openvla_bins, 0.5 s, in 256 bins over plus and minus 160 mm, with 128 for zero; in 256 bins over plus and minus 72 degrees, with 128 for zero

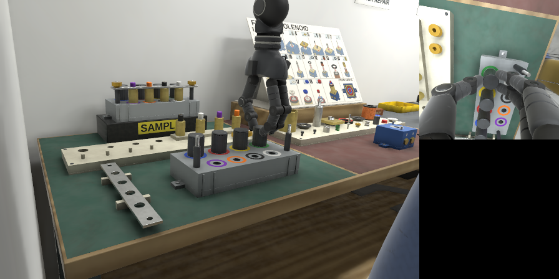R 124 -36 734, -4 96 29, 60 25 -76, 24, tips 0 -23 176, 15 22 178, -15 26 177. Base. Camera 268, 4 -96 -28

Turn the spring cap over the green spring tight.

129 127 128 126 161 138 17 128 128 128 128 128 128 128 128 128 128 128 128
